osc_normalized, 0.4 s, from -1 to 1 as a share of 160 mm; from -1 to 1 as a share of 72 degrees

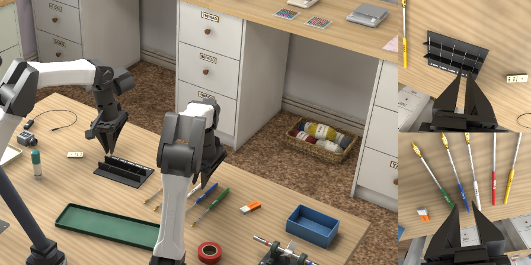R 434 -188 864, 25 0 -97, 16 99 4, 28. L 426 109 876, 7 -17 -98, -9 98 -18, 13. Camera -815 -812 1978, 74 37 -56, 47 -88 3

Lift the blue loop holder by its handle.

[0.039, -0.020, -0.085, -0.002, -0.006, 0.025, 0.36, 0.021, -0.029, -0.079, 0.004, 0.022, -0.029, 0.65]
